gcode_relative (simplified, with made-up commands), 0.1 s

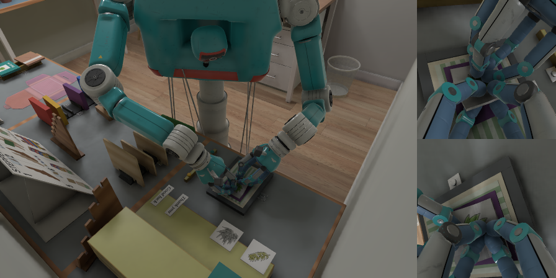R 444 127 31, -3 61 -79, -16 -79 -60, 1, tips 0 -9 124, 8 0 123, 0 6 122, -9 0 124. L 419 156 43, 36 -66 -66, -11 -73 68, 13, tips 0 11 123, 10 0 123, 0 -16 123, -14 0 122. Camera 941 171 691, -71 -15 -68, -17 98 -3

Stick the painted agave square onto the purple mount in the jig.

T1 G91 G1 X0.0 Y0.0 Z0.0 A0.0 B0.0 C0.0 S12.7
T2 G91 G1 X0.0 Y0.0 Z0.0 A0.0 B0.0 C0.0 S10.2
T2 M100 (middle) 0.0 1.0 0.0
